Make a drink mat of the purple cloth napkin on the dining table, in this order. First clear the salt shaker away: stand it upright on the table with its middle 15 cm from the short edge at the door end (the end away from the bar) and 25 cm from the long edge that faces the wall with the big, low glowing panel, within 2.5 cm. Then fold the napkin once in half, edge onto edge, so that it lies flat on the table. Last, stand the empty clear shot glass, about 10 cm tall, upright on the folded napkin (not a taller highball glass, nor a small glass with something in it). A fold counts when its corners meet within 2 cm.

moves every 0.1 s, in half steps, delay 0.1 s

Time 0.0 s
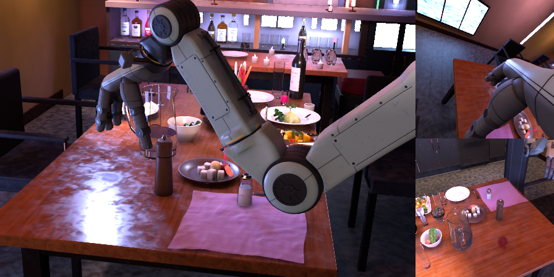C519 R458583505500600500429500571115t519487648i527625649m505626650r484626645e538588465

hold
R500504500
R500518500e500518500
R500536500e500536500
R500548500e502546499
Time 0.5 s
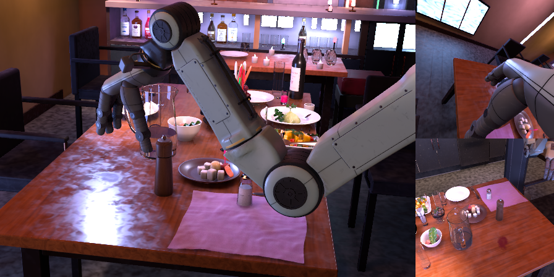C519 R458586505500600500429500571115t519487648i527625649m505626650r484626645e538589465

R500548500e504546499
R500546500e502544499
R500536500e496538501
R500520500e492526503
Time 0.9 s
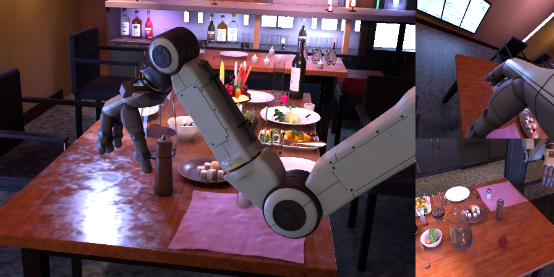C519 R458596505500600500429500571115t519487648i527625649m505626650r484626645e539599465

R500504500
hold
hold
hold
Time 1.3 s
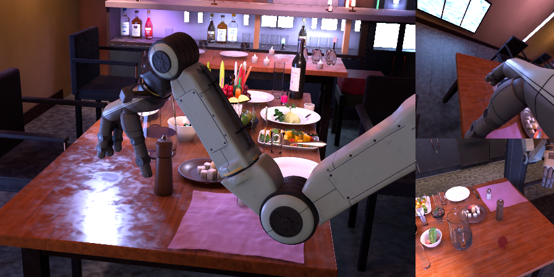C519 R458597505500600500429500570115t519487648i527625649m505626650r484626645e538603465

R501502502
R510504509t500503501i500496501m500496500r500496500
R520506520500498500500t500507501i500493501m500493500r500493500
R539512537500496500500t500510501i500491500m500490500r500490500
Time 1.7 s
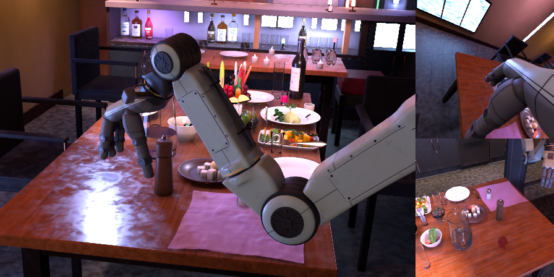C519 R460598506500600500429500570115t519489648i527622650m505623650r484624645e538603466

R556520554500496500500t500511500i500491500m500490500r500490500
R566526565500496500500t500510500i500491500m500489500r500490500
R571526572500494500500t500510500i500490500m500489500r500490500
R573526573500494500500t500510500i500489500m500489500r500489500
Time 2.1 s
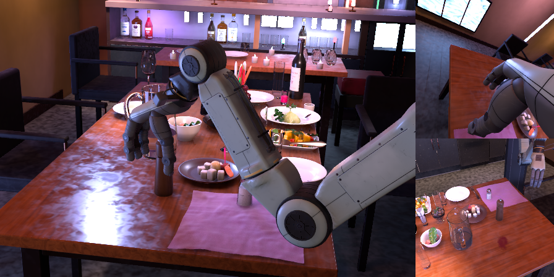C519 R472603518500600500426500568088t520503649i527610650m505610650r484610645e546608471

R576526575500494500500t500501500i500501500m500499500r500495500
R574526575500494500500t500510500i500496500m500498500r500495500
R573526573500494500500t500499500i500499500m500498500r500499500
R573528573499494498500t500503500i500496500m500495500r500497500
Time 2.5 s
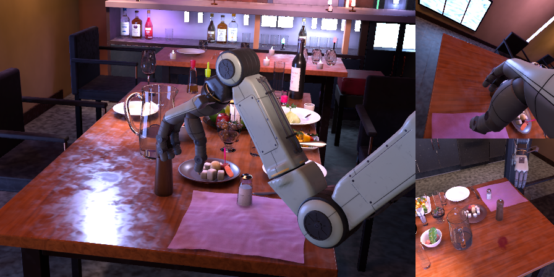C519 R489608535499600500423500564072t520512649i527603650m505604650r484602645e559612478

R573526573500496500500t500501500i500499500m500499500
R573526573500496500500t501517499i500492500m500497500
R575528573502494499500t500499500i500499500m500499500
R573526573502494499500t500500499i500499500
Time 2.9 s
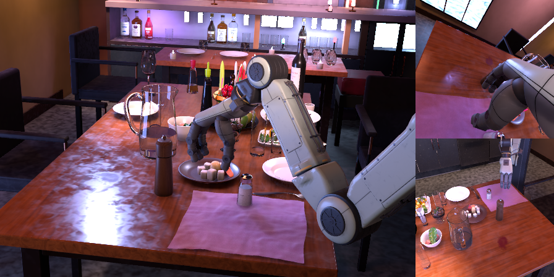C519 R506614551500600500420500560060t520520649i527598650m505600650r484600645e569614484

R573526572500494500500t499494500m500499500
R567528567500496500500
R557530558t500498500
R540526541
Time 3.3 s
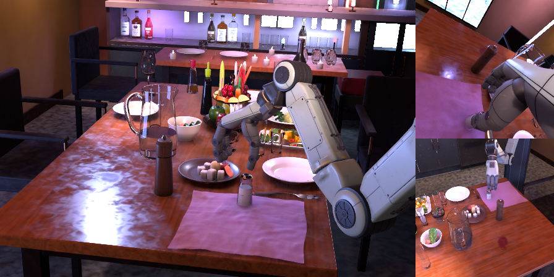C519 R521621566499600500418500557066t519514649i527599650m505599650r484600645e578614490

R523516523
R510508509
hold
R500500500
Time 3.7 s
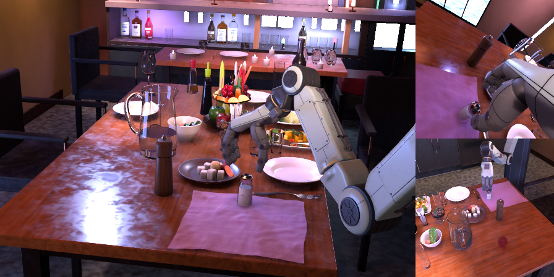C519 R526624571500600500418500557066t519513648i527599650m505599650r484600645e582614492

hold
R500502500
R504510499
R506520498t500502500i500499500m500498500r500498500
R506534500t500505500i500495500m500495500r500495500
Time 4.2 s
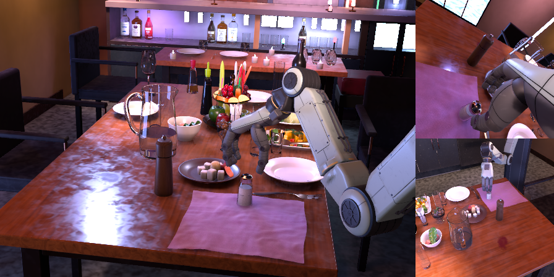C519 R526626571500600500418500557066t519514648i527598650m505598650r484599645e582615491

R504544501t500505500m500495500r500495500
R502550499t500505500i500495500m500495500r500495500
R500548500m500499500
R500538500t501513499i500492499m500496499
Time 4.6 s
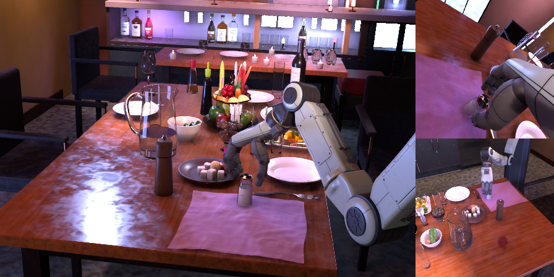C519 R527635571500600500418500557055t520519649i527593650m505593650r484594645e584617488

R502526499t500501500i500499500m500499500
R500514500i500501500
hold
hold
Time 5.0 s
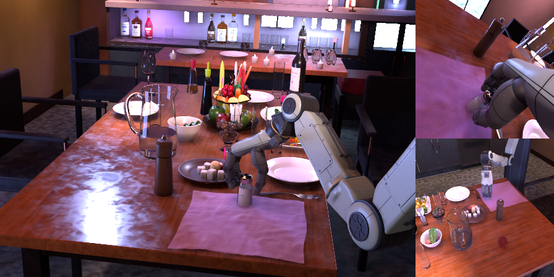C519 R527640571500600500418500557050t520522648i527591650m505591650r484593645e585619485

hold
Rt500503500i500496500m500496500r500496500
Rt500505500i500495500m500495500r500495500
Ri500495500m500495500r500495500
Rt500504500i500495500m500495500r500495500
Rt500503500i500495500m500495500r500495500
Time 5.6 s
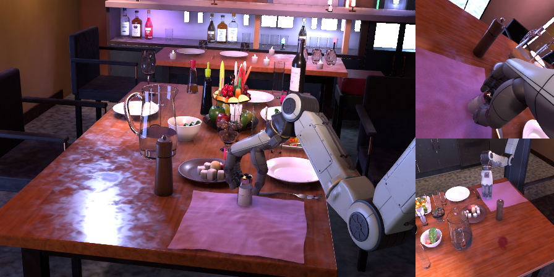C519 R527640571500600500418500557043t520525648i527587650m505587650r484588646e585619485

Rt500503500i500495500m500495500r500495500
Rt500504500i500495500m500495500r500495500
Rt500504500i500495500m500495500r500495500
Rt500499500i500499500m500495500r500495500
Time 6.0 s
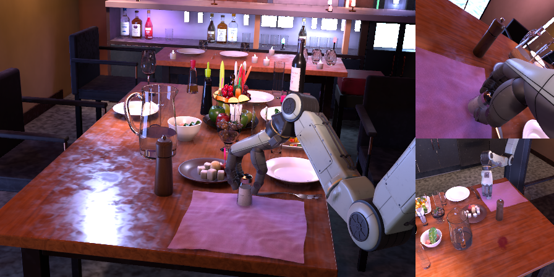C519 R527640571500600500418500557033t520528649i527581650m505580650r484582646e585619485

Rt500501500i500498500m500499500r500494500
Rt500509498i500495498m500499499r500495500
Rt501517496i500491497m500498498
Rt501515497i500492498
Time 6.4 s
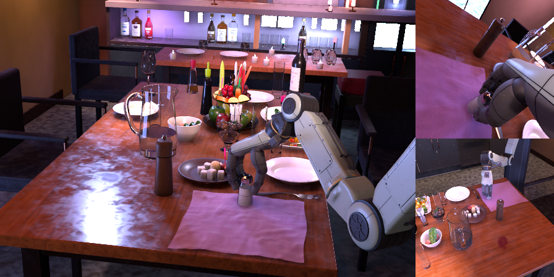C519 R527640571500600500418500557031t520528649i527579650m505578650r484575646e585619485

Rm500496498
Ri500491498m500495499
hold
Rt502514497
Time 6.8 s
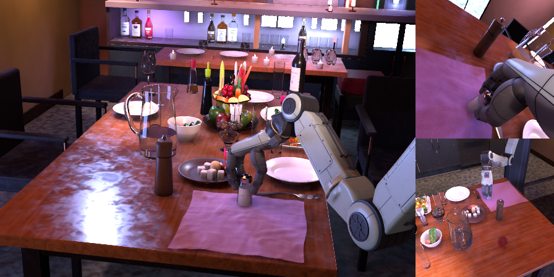C519 R527640571500600500418500557029t519530648i528579650m505578650r484573645e585619485

R500492500i499490497
R499480498t502515496
R488464496
R473450491500498500500t502516496
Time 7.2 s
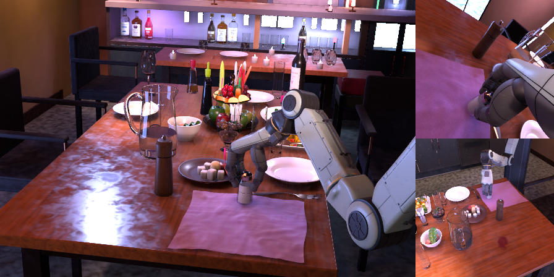C519 R527637570500600500418500557029t520530648i527579650m505578650r484573645e585618486

R449452482t502517496i500489497m500495498
R424472472t502518496m500494498
R407490466i499488497
R400498464
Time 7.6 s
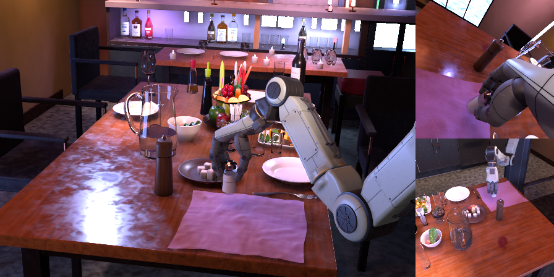C519 R513629566500600500418500557029t520531648i528579650m505578650r484573645e578616488

R397498463
R399498462
R400500464
R399498467
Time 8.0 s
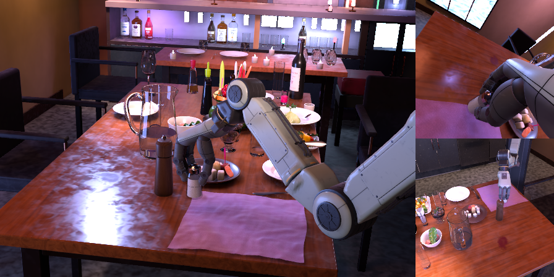C519 R491629558500600500418500557029t520531648i527579650m505578650r484573645e568613486

R396500472
R396502478
R395502487
R394502496
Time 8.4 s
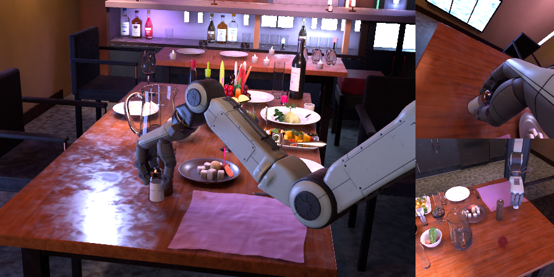C519 R468630553501600500418501557029t520531648i527579650m505578650r484573645e555606486

R400502504
R412502509
R421504511
R432508512
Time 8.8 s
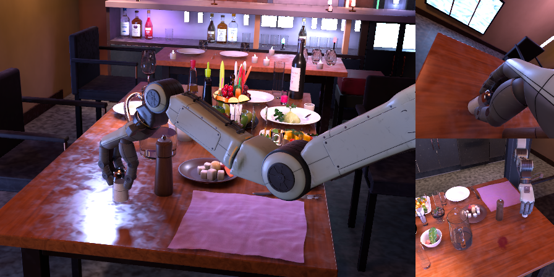C519 R446631553501600499418501557029t520531648i527579650m505578650r484573645e541593489

R443514508
R466528506
R489540504
R501536504
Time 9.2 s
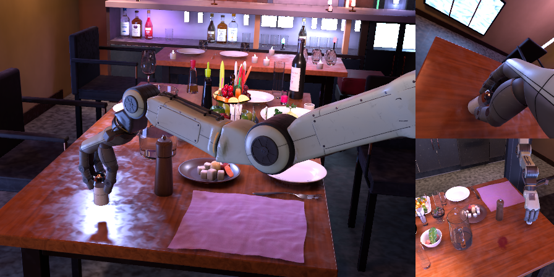C519 R436636555500600500418501557029t520531648i527579650m505578650r484573645e533581491

R503522503
R501510502
hold
hold
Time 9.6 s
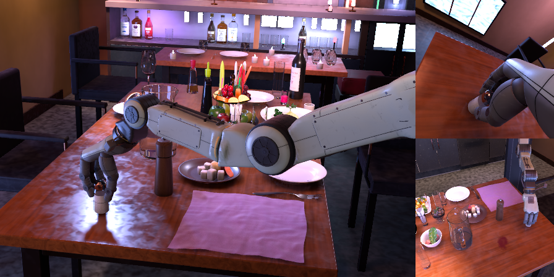C519 R436640555500600500418500557029t520531648i527579650m505578650r484573645e533582491

Rt501514496i500490497m501495498
Rt500505499i500496499m500498499
Rt500499500i500501500m500501500
Rr500501500
Ri500501500m500501500r500502500
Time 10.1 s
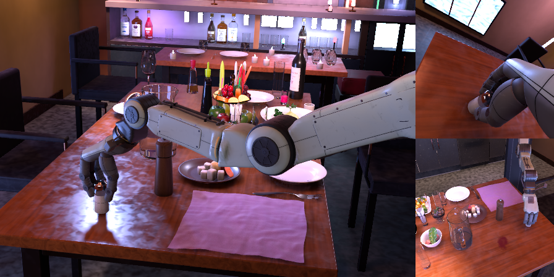C519 R436640555500600500418500557032t519529649i527580650m505579650r484573645e533582491

Rt501500500i500501500m500501500r500502500
Rt500498500i500503500m500503500r500503500
Rt500494500i500508500m500508500r500508500
Rt500491500i500509500m500510500r500512500
Rt500490500i500510500m500511500r500512500
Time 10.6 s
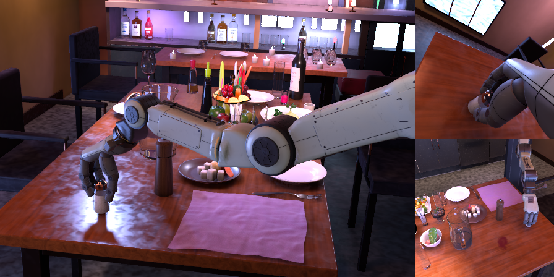C519 R436640555500600500418500557038t520526649i527584650m505583650r484578646e533582491

Rm500508500r500513500
Rt500497500r500508500
hold
hold
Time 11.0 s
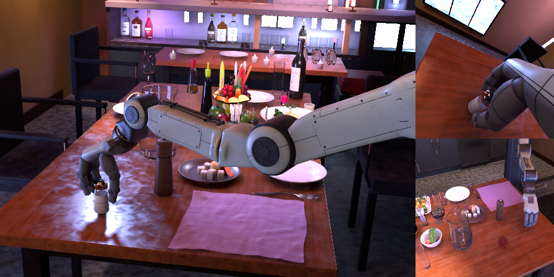C519 R436640555500600500418500557058t520517649i527594650m505594650r484594646e533582491

R500498500r500501500
R500488500t500499500i500502500m501502500r500503500
R500474500
R502454499t500499500i500502500
R502434499t500502500i500498500m500498500r500498500
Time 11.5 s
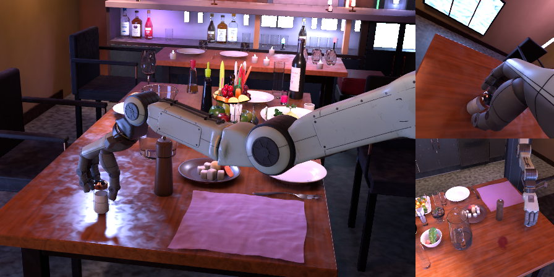C519 R436637555500600500418500557061t520516649i527596650m505596650r484597646e533582491

R504428501t500506500i500494500m500494500r500494500
R511434500499502498500t500509500i500491500m500491500r500491500
R533458499499508498500t500511500i500490500m500490500r500490500
R559482498500512500500t500510500i500494500m500495500r500490500
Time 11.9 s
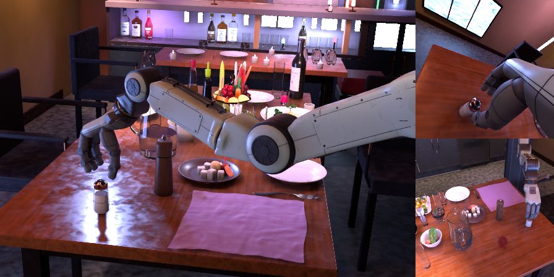C519 R437623555500600500418500557050t520521649i527590650m506591650r484592646e533581491

R580498497500516500500t500503500i500494500m500494500r500495500
R591502499499518498500t500503500m500495500r500496500
R597504499497518499500i500497499m500499499
R601504497497520499500t500499500i500499500m500499500r500499500
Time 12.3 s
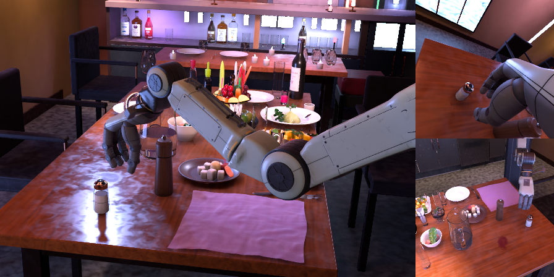C519 R453620554499600501425499566034t520529649i527582650m506582650r484583646e542595488

R606504498499522498500t500501500
R607504497499520498500t500506499i500496500m500498500
R608504499499520496500t500501500i500501500m500499500
R606504498499522496500t499500500i500501500
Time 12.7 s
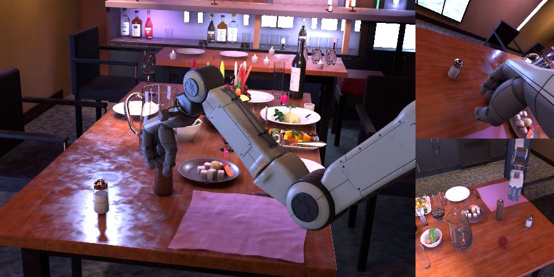C519 R476621553499600501436498577030t520532649i527580650m506581650r484582646e555607483

R606504498499522498500t500498500
R606504498497520499500
R606504500497520497500
R607506502499522496500
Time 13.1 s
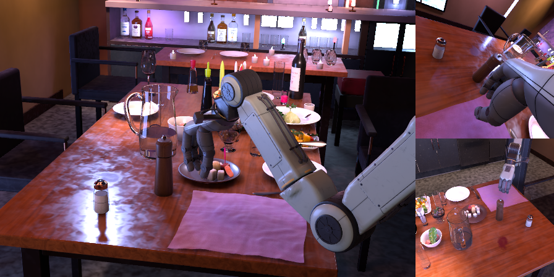C519 R499621552499600501449499586030t519532648i527581650m506581650r484582646e566616479

R606510504499524498500
R603512508499524498500
R603518514499526496500
R601524521496528495500
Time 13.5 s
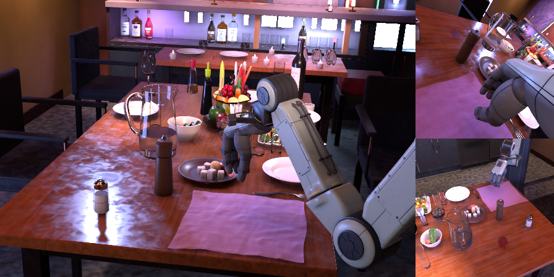C519 R522623553499600500465499594030t520531648i527581650m506581650r484582646e577622474

R597532527496530495500
R593536534496532495500
R587542541495534493500
R582546545495534493500
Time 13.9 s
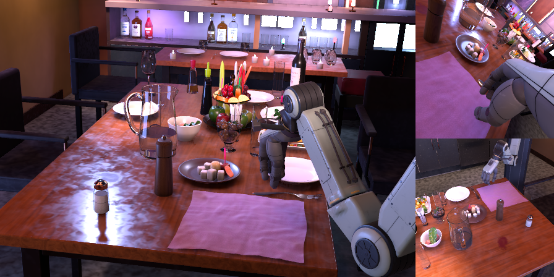C519 R546630559502600497490503599030t520531648i527581650m506581650r484582646e586625472

R571546544494532496500
R559540540496528495500
R543530531499520496500
R528520520499514498500
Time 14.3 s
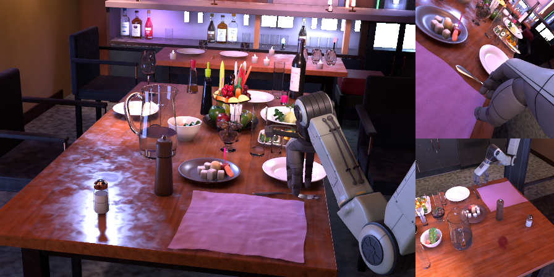C519 R560638567503600492511507599030t520531648i527581650m506581650r484582646e589624474

R514510510
hold
hold
R500510500
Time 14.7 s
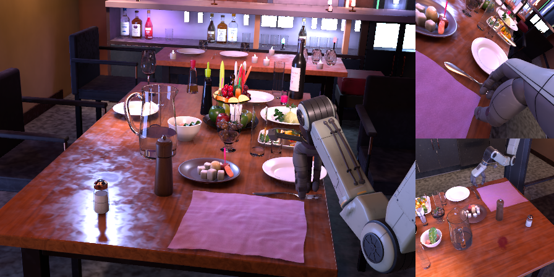C519 R564641570503600492518508598030t520531648i527581650m506581650r484582646e589624475

R500522500500498500500
R500530500
R499532498500498500500
R499528498500498500500
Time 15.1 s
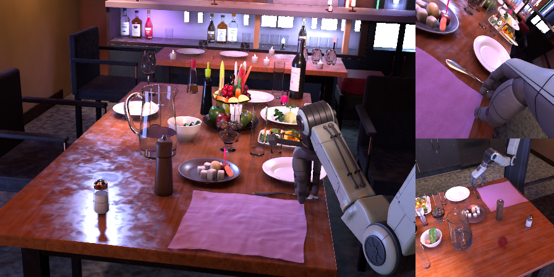C519 R564645570504600492517508598030t520531648i527581650m506581650r484582646e590625473

R500520500t500501500i500498500m500498500r500498500
R499512498t500504500i500494500m500495500r500495500
R499510492m500495500r500495500
R498510490t500504500i500494500m500495500r500495500
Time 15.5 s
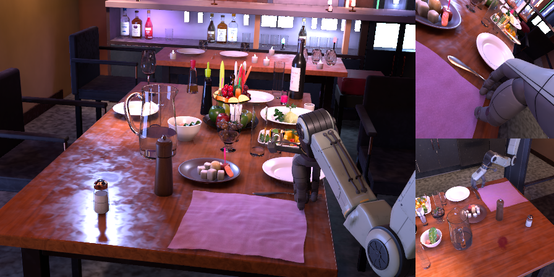C519 R564649570504600492516507598027t520533648i527579650m506579650r484579646e591625471

R498510490t500503501i500494500m500495500r500495500
R500510487t500503501i500493500m500495500r500495500
R500510487t500504500i500493500m500495500r500494500
R498510490t500506500i500493500m500495500r500494500
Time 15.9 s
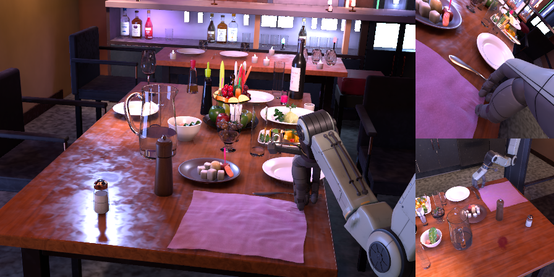C519 R564649568503600493516506599015t520538649i527572651m506571650r484572646e591626470

R498510490t500506500i500493500m500495500r500494500
R500510489t500506500i500492499m500494500r500494500
R500512489t499506500i500491499m500494500r500494500
R499510492t499506500m500494500r500494500
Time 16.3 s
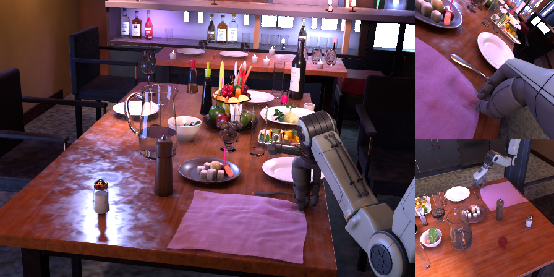C519 R564649567503600493516507598000t520545649i527563650m506564650r484564646e592627469

Rt500507499m500494499r500495500
Rt500509499i500498500
Rt501509498i500496499m500498499
Rt501516495i499491497m500497498
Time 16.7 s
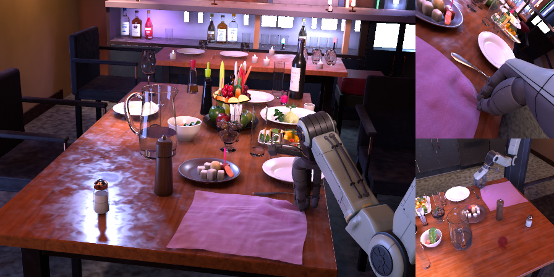C519 R564649566503600492516507598000t519546650i527562651m506560650r484559646e592627469

Rt502522492i499487495m500494497
Rt502524491i499487495
R499508498
R494502496
R489494493500498500500
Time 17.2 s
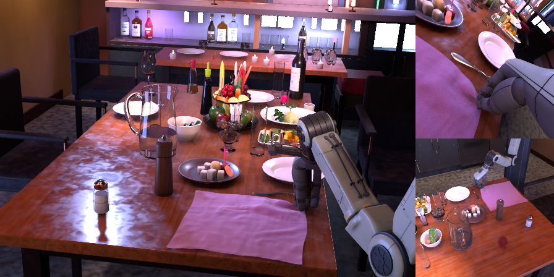C519 R564649566503600492516507598000t519548650i527562651m505557649r484558646e592626469

R481478494505498502500
R474464492508498504500
R471458489508496504500
R471460489508496504500
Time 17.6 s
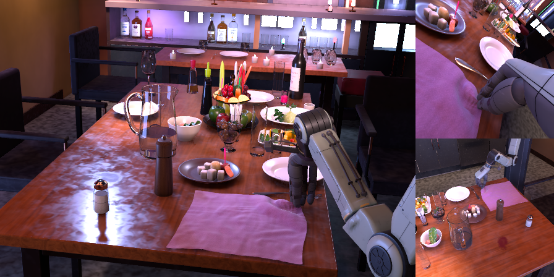C519 R560645565502600495515504599000t519548650i527562651m505557649r484558646e591627468

R478470493505498502500
R488480496503498503500
R493490498
hold
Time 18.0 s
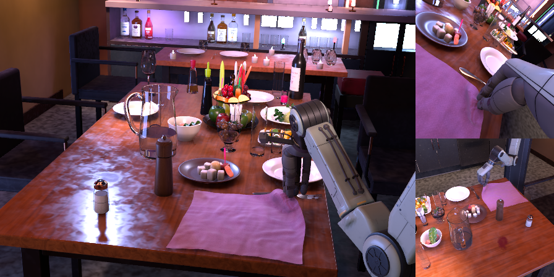C519 R555638564500600500512500599000t519548650i527562651m505557649r484558646e589626468

hold
hold
R495490498
R490478495
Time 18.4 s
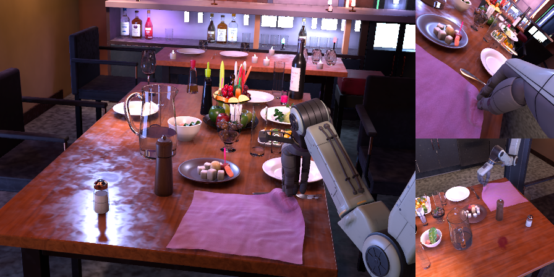C519 R554637563500600500512500599000t519548650i527562651m505557649r484558646e589626469

R478458491
R467442486500498500500
R462432482
R460428483499496498500
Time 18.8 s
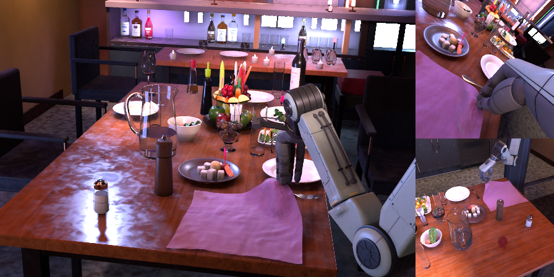C519 R549627561500600500511500599000t519548650i527562651m505557649r484558646e585624472

R457428488
R458438500498496501500
R463458526498496501500
R465480549500494500500
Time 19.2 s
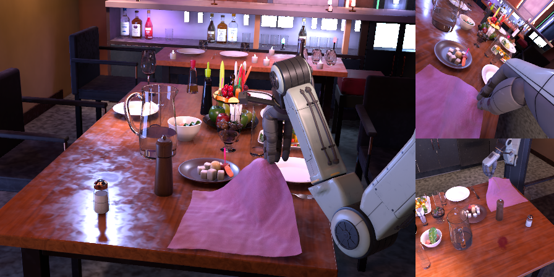C519 R539612561500600500508500600000t519548650i527562651m505557649r484558646e574617482

R469506556500494500500
R471528549500494500500
R467548533501494502500
R460562519503492501500
